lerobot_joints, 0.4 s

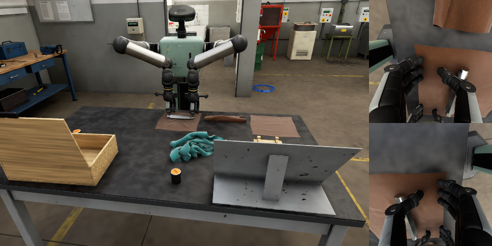R joints 109 20 -115 123 -65 5 18, 399 -66 20, 0 1 -100, -99 12 0, 28, tips 0 -24 145, 23 21 146, 0 22 146, -23 21 146. L joints 109 24 -115 122 -66 6 -2, 415 90 18, -1 0 -100, 99 -12 -1, 27, tips 0 23 145, 23 -21 146, 0 -22 146, -23 -22 147. Torso joints 690. Base. Camera 1799 142 666, -88 -7 -46, -7 100 -3
{"right_j1.pos": 109.4, "right_j2.pos": 20.2, "right_j3.pos": -114.5, "right_j4.pos": 123.4, "right_j5.pos": -65.1, "right_j6.pos": 5.5, "right_j7.pos": 17.6, "right_grip.pos": 22, "right_thumb_x.pos": 0.0, "right_thumb_y.pos": -23.5, "right_thumb_z.pos": 144.8, "right_index_x.pos": 23.0, "right_index_y.pos": 21.4, "right_index_z.pos": 146.4, "right_middle_x.pos": 0.0, "right_middle_y.pos": 21.7, "right_middle_z.pos": 146.3, "right_ring_x.pos": -23.0, "right_ring_y.pos": 21.5, "right_ring_z.pos": 146.2, "left_j1.pos": 109.1, "left_j2.pos": 23.8, "left_j3.pos": -115.4, "left_j4.pos": 121.7, "left_j5.pos": -66.3, "left_j6.pos": 6.3, "left_j7.pos": -1.7, "left_grip.pos": 22, "left_thumb_x.pos": 0.0, "left_thumb_y.pos": 23.3, "left_thumb_z.pos": 144.6, "left_index_x.pos": 23.0, "left_index_y.pos": -21.5, "left_index_z.pos": 146.2, "left_middle_x.pos": 0.0, "left_middle_y.pos": -21.7, "left_middle_z.pos": 146.5, "left_ring_x.pos": -23.0, "left_ring_y.pos": -22.0, "left_ring_z.pos": 146.6, "t1.pos": 689.7, "forward.pos": 0.0, "left.pos": 0.0, "turn_left.pos": 0.0}

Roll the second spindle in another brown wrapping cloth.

{"right_j1.pos": 108.9, "right_j2.pos": 20.1, "right_j3.pos": -114.9, "right_j4.pos": 123.0, "right_j5.pos": -64.9, "right_j6.pos": 5.0, "right_j7.pos": 17.2, "right_grip.pos": 22, "right_thumb_x.pos": 0.0, "right_thumb_y.pos": -23.7, "right_thumb_z.pos": 144.7, "right_index_x.pos": 23.0, "right_index_y.pos": 21.4, "right_index_z.pos": 146.5, "right_middle_x.pos": 0.0, "right_middle_y.pos": 22.1, "right_middle_z.pos": 146.4, "right_ring_x.pos": -23.0, "right_ring_y.pos": 21.8, "right_ring_z.pos": 146.3, "left_j1.pos": 108.7, "left_j2.pos": 23.8, "left_j3.pos": -115.7, "left_j4.pos": 121.3, "left_j5.pos": -66.1, "left_j6.pos": 6.0, "left_j7.pos": -2.1, "left_grip.pos": 22, "left_thumb_x.pos": 0.0, "left_thumb_y.pos": 23.4, "left_thumb_z.pos": 144.5, "left_index_x.pos": 23.0, "left_index_y.pos": -21.8, "left_index_z.pos": 146.3, "left_middle_x.pos": 0.0, "left_middle_y.pos": -22.4, "left_middle_z.pos": 146.3, "left_ring_x.pos": -23.0, "left_ring_y.pos": -22.3, "left_ring_z.pos": 146.6, "t1.pos": 689.4, "forward.pos": 0.0, "left.pos": 0.0, "turn_left.pos": 0.0}
